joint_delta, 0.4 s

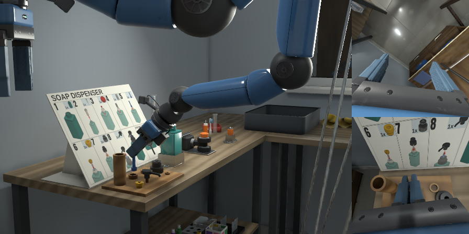R joints 35 -3 83 15 -38 158, 492 -457 93, 65 -25 -72, -37 -93 0, 8. L joints -12 40 75 0 -115 12, 632 94 333, 0 0 -100, 0 100 0, 94. Torso joints 845. Base. Camera 383 767 386, -2 -99 -15, -100 2 0

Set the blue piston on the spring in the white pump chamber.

R600471604541407434492 B500500500
